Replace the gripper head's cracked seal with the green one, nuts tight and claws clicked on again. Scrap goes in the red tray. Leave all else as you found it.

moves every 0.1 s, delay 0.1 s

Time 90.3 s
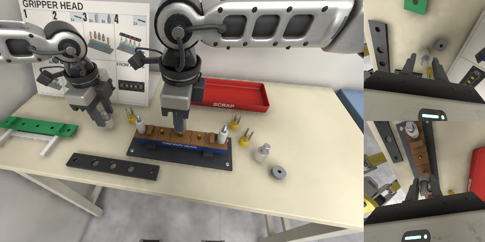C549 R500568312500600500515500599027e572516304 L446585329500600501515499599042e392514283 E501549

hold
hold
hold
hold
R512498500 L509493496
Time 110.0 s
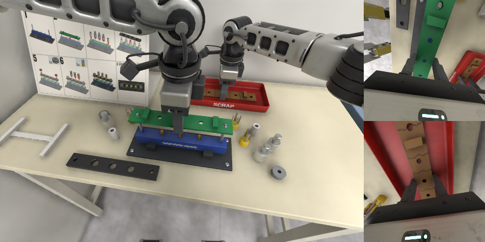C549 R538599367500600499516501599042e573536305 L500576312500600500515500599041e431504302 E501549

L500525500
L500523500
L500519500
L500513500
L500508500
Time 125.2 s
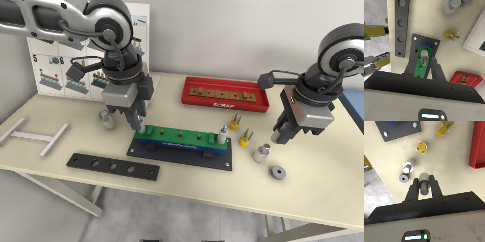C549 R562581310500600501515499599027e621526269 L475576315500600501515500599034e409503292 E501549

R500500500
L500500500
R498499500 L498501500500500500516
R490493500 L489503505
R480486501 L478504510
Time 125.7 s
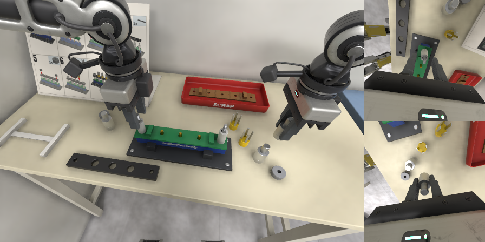C549 R560579310500600500515500599027e620525271 L473576316500600500515500599050e407504292 E501549

R468480501 L466506517
R459477502 L459507520
R453475501 L456508521
R450475501 L457508521e480508485
R448479501e459481532 L465507517500500500500
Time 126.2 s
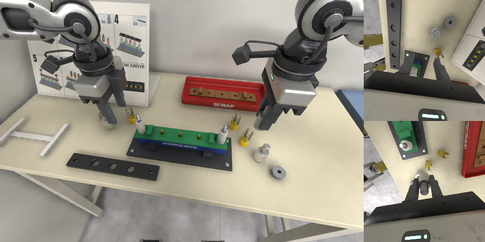C549 R538567311500600500515500599027e606519287 L453579326500600500516500599050e395509284 E501549

R447486502 L475504512
R447500502 L487502506
R448513501 L496501502
R453521501
R458524501 L500500500
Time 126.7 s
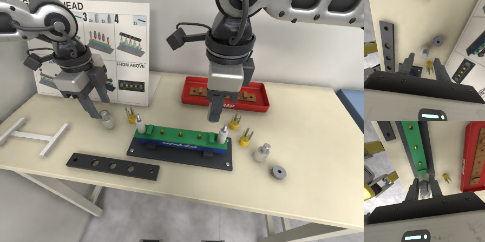C549 R513567311500600500515500599027e582516301 L446580329500600500516500599050e393511282 E501549

R467521501
R476516501
R488508501
hold
R500500500
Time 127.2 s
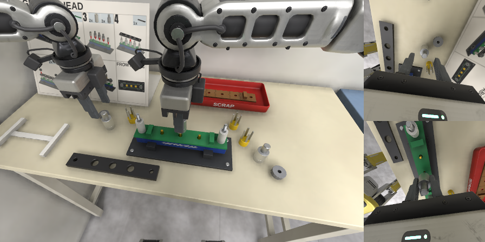C549 R500575312500600500515500599027e572519304 L446580329500600500516500599050e393511282 E501549

hold
R500501500 L500502500
R500506500 L500513501
R500511500 L500526501
R500513500 L500531500
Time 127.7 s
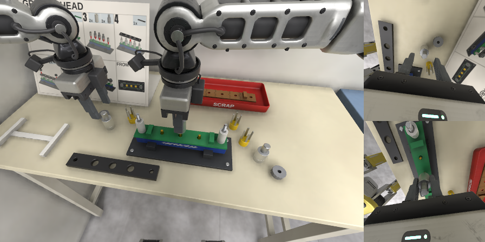C549 R500577312500600500515500599027e572520305 L446584330500600500516500599050e393513283 E501549

R500512500 L500529500
R500510500 L500522500
R500508500 L500515500
L500507500
hold
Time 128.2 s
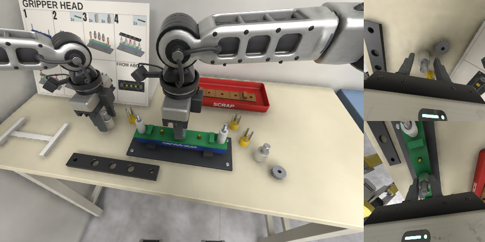C549 R500582312500600500515500599027e572523305 L446596330500600500516500599050e394517285 E501549

hold
R501502500500500500515 L500500500500500500460
L500500500500500500460
R500501500 L500500500500500500460
L500500500500500500490
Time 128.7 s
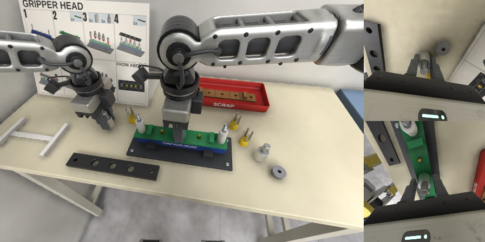C549 R500583312500600500515500599042e572523305 L446596330500600500516500599027e394517285 E501549

L500499500500500500490
L500499500500500500490
hold
hold
L500500500
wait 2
R500488500 L500486500e500491498
R500476500 L500472500
R501468500 L501463500
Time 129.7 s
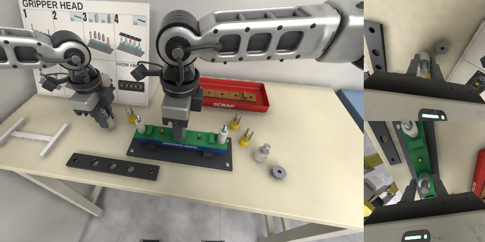C549 R500578312500600500515500599042e572520304 L446591330500600500516500599027e393515284 E501549

R500468500 L500464499
R500479500 L500476500
L500491500
hold
hold
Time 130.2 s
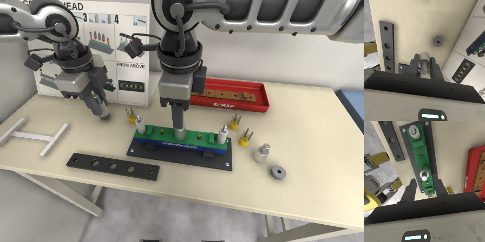C549 R500569312500600500515500599042e572516304 L446581329500600500516500599027e393511282 E501549

R508497499500500500508
R518495497 L502499501
R532500495 L513497503
R543508492e541503486 L526494505
R550513491e547506481 L541490505e528489521
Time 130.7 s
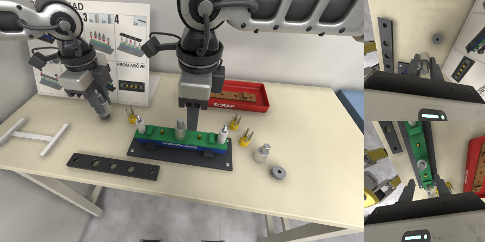C549 R512570310500600501515499599050e584516300 L451579331500600500516500599027e396510286 E501549

R552514491e549509476 L552487501e534487523
R553515491e548511472 L557486491e537486521
R553515491e546511467 L556487480e535488517
R549514491 L550493470e529489512
R545512491 L541500465e524491508
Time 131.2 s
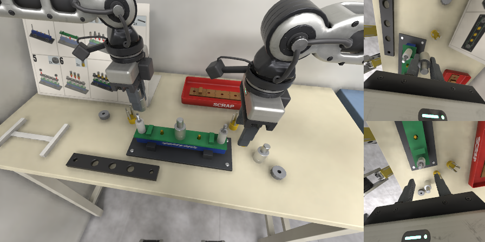C549 R542578304499600501515500599050e609522284 L481574322499600500516500599027e414503296 E501549

R536509494 L529506468
R526507495 L518507475
R514504498 L509504486
hold
hold
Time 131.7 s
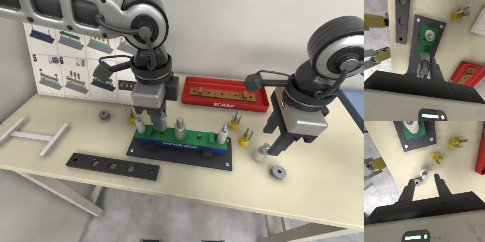C549 R552580303500600501515500599050e618524274 L488575313500600500515500599027e420502298 E501549

hold
hold
R500514500 L499506500
R500527500 L499512500
R500532500 L500514500
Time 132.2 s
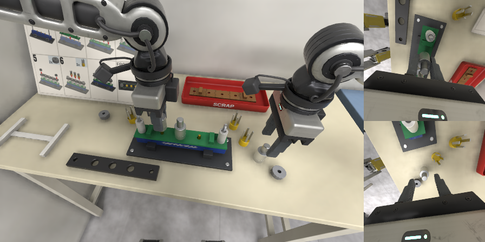C549 R552586303500600500515500599050e618527274 L488578313500600500515500599027e420503298 E501549

R500528500 L501512500
R500521500 L500510500
R500514500 L500508500
R500507500 L500504500
hold
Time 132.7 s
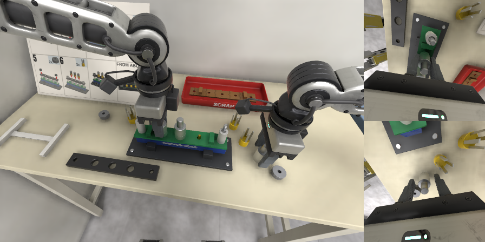C549 R552596303500600500515500599050e618531275 L488582313500600500516500599027e421505299 E501549

hold
R500500500
R500500500500500500460 L500502500500500500515
R500500500500500500460
R500500500500500500465
hold
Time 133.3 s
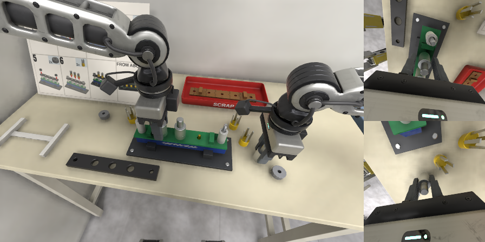C549 R552596303500600500515500599027e618531275 L488583313500600500516500599042e421506299 E501549

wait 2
R500487500 L500488500
R500472500 L500475500
R500462500e501482499 L500467500e498493496
R500463500e500482499 L500468500e497484492
R500476500 L499480500e499485493
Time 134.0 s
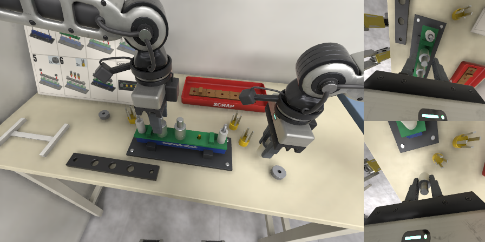C549 R552582303500600501515499599027e618525274 L488571313500600500516500599042e419501297 E501549

L500492500
R500499500
hold
R498499500 L499500499500500500516
R492493502 L491496495
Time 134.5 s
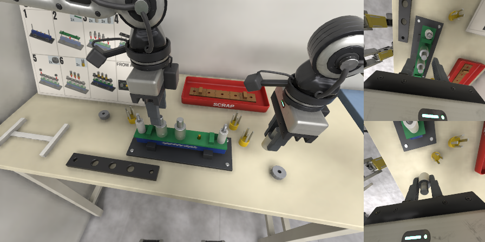C549 R552580303500600500515500599027e618524274 L488569313500600500516500599042e419499296 E501549

R483486503 L481493490
R474477505 L469494483
R467472506 L461499478
R462470507 L458511477
R458473507 L460522478e463513477
